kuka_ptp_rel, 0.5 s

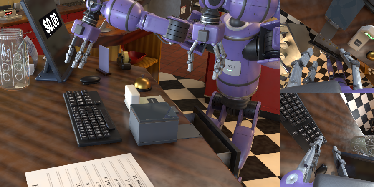R joints 128 17 95 92 97 85 94, 608 -526 293, 36 -21 -91, 3 -97 24, 41. L joints 143 55 -90 88 -60 94 -118, 563 20 357, 0 0 -100, 0 -100 0, 88. Torso joints 445. Camera 1717 386 759, -81 -43 -39, -49 87 5

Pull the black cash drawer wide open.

R: PTP_REL {A1 1.45, A2 -0.90, A3 -1.26, A4 1.87, A5 -1.40, A6 1.48, A7 -0.75}
R: GRIP(84.8)
L: GRIP(57.8)
